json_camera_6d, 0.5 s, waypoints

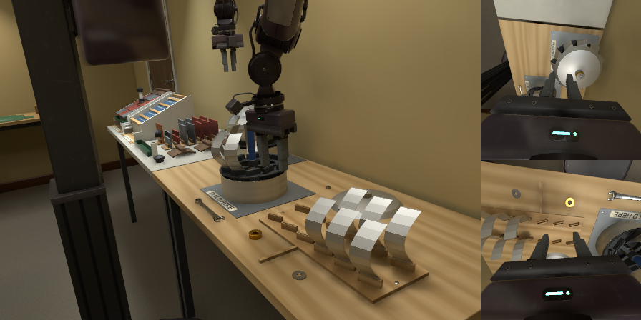R 75 7 793, 12 94 31, -62 -17 76, 48. L -40 -350 1350, 8 96 28, 88 -20 42, 22. Base. Camera 1183, -8 -95 -29
{"right": {"position": [0.075, 0.007, 0.793], "rotation": [-0.775, 0.281, -0.567, -0.622, -0.174, 0.764], "gripper": 0.048}, "left": {"position": [-0.040, -0.350, 1.350], "rotation": [-0.460, -0.215, 0.862, 0.884, -0.199, 0.422], "gripper": 0.022}, "base": [0.000, 0.000, 0.000]}

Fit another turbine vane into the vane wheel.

{"right": {"position": [0.140, 0.065, 0.686], "rotation": [-0.877, 0.262, -0.404, -0.464, -0.237, 0.854], "gripper": 0.048}, "left": {"position": [-0.039, -0.350, 1.349], "rotation": [-0.460, -0.217, 0.861, 0.884, -0.199, 0.422], "gripper": 0.022}, "base": [0.000, 0.000, 0.000]}
